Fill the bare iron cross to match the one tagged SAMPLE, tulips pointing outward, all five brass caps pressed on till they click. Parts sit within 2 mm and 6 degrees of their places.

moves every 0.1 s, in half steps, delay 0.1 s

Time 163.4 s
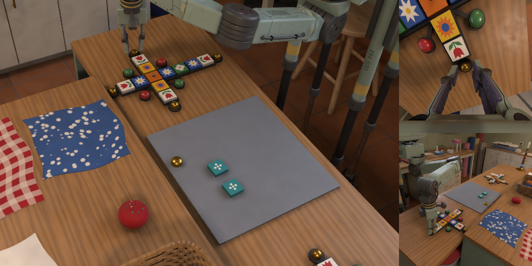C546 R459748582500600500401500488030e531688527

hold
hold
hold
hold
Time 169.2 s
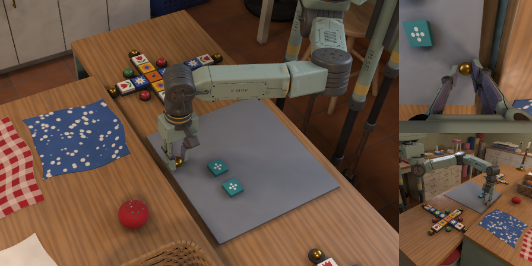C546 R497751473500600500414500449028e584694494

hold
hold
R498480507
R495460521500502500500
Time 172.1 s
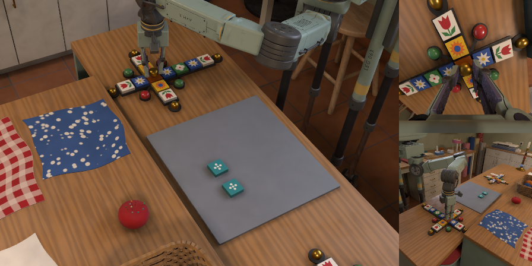C546 R476747554500600501401500488027e554687507

R500508500
R500506500
R500502500500500500511
R500500500
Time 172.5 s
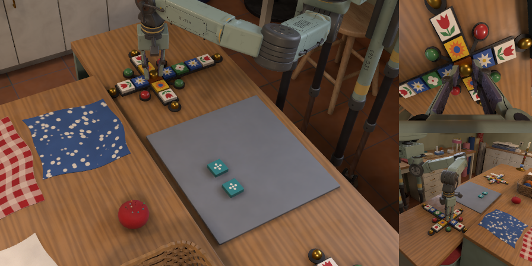C546 R476748554500600501401500488027e554687507

hold
hold
hold
hold
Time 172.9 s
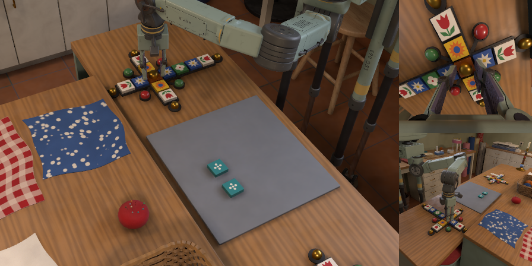C546 R476748554500600501401500488038e554687507

R499488501
R499476501
R499482501
hold
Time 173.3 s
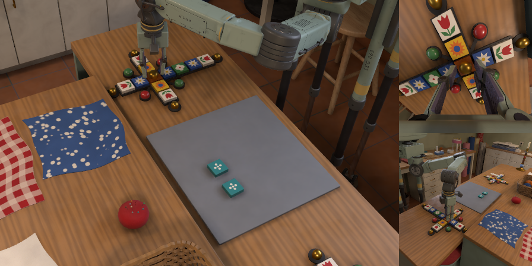C546 R476746554500600501401500488038e554686507

hold
R500500500500500500462
hold
hold
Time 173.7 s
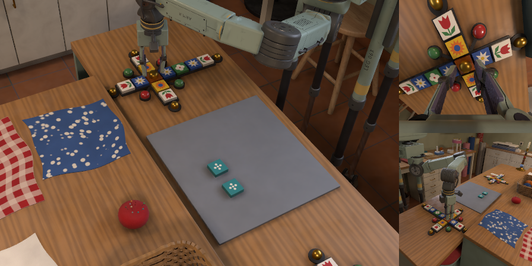C546 R476745554500600501401500488036e554686507

hold
hold
hold
hold
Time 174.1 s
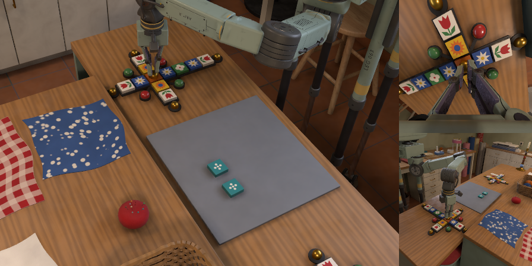C546 R476745554500600501401500488000e554686507

hold
hold
R500506500
R500512500
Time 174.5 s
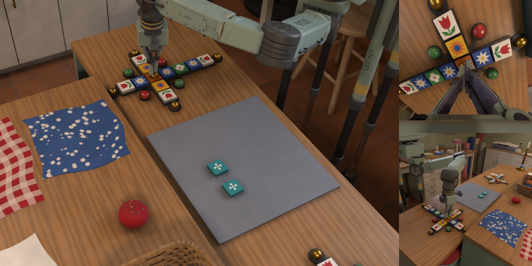C546 R476745554500600501401500488000e554686507

R500516500
R500522500
R500530500
R499534499
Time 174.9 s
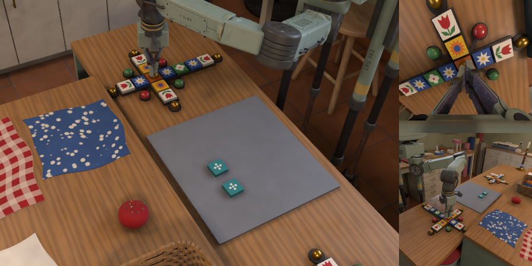C546 R476746554500600501401500488000e554686507

R499536499
hold
hold
R500514500
R500488500499500499540
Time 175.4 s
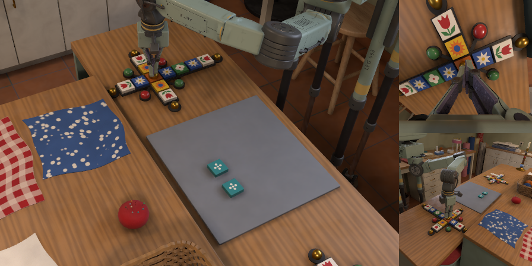C546 R476746554500600501401500488000e553687507

R501446501500500500540
R508404506500500500540
R518394511500500500540e511462512
R525400515500500500540e505482506
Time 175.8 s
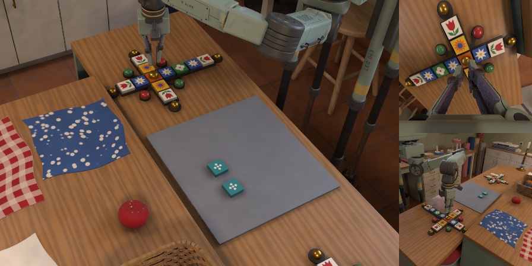C546 R478730555500600500401500488020e555679510

R530418518500500500540e504492502
R533438518500500500540
R529458517499500499540
R522474512500500497533
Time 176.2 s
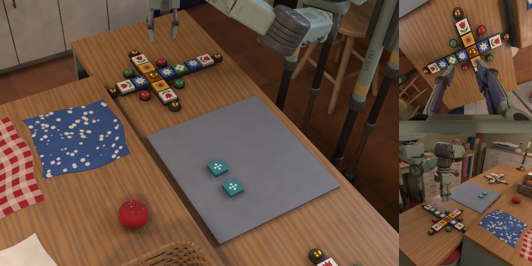C546 R485716559500600500401500488056e558676510

R510488507
R503496503
R500500500
hold
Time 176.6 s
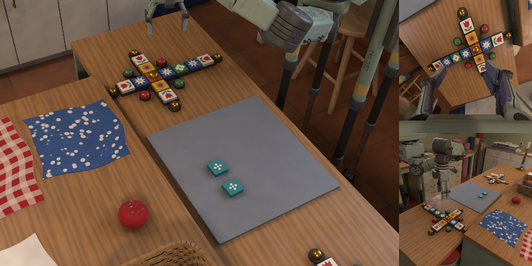C546 R486714560501600500401501488080e558675510

hold
hold
hold
hold
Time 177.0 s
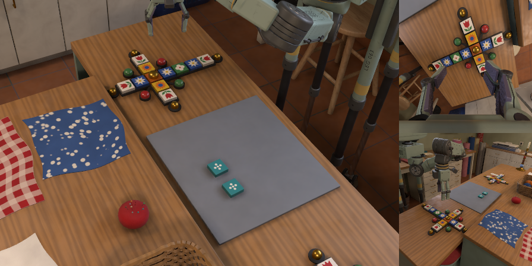C546 R486714560501600500401501488080e558675510

hold
hold
hold
hold
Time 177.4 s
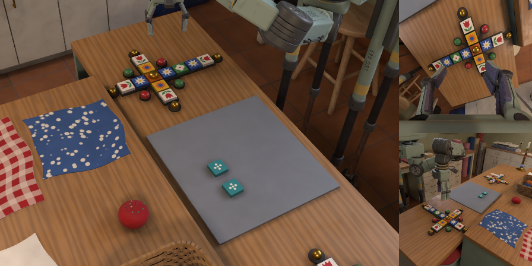C546 R486714560501600500401501488080e558675510

done
